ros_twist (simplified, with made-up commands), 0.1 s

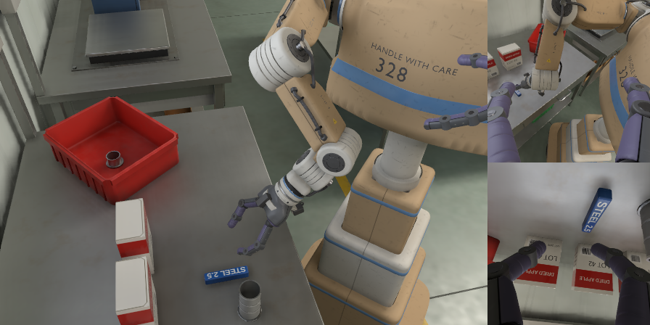R 451 -221 95, 47 -48 -74, 64 77 -9, 54, tips 0 -36 146, 0 35 147. L 298 72 494, -12 -90 -42, -97 2 25, 126, tips 0 75 146, 0 -74 147. Camera 939 106 860, -62 -40 -68, -54 84 0

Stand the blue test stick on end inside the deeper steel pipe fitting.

right_twist: {linear: {x: 0.018, y: 0.134, z: -0.038}, angular: {x: 0.11, y: -0.14, z: -0.19}}
right_gripper: {position: 0.054}
right_thumb: {thumb_x: 0.000, thumb_y: 0.000, thumb_z: 0.000}
right_index: {index_x: 0.000, index_y: 0.000, index_z: 0.000}
left_twist: {linear: {x: 0.000, y: 0.000, z: 0.000}, angular: {x: 0.00, y: 0.00, z: 0.00}}
left_gripper: {position: 0.126}
left_thumb: {thumb_x: 0.000, thumb_y: 0.000, thumb_z: 0.000}
left_index: {index_x: 0.000, index_y: 0.000, index_z: 0.000}
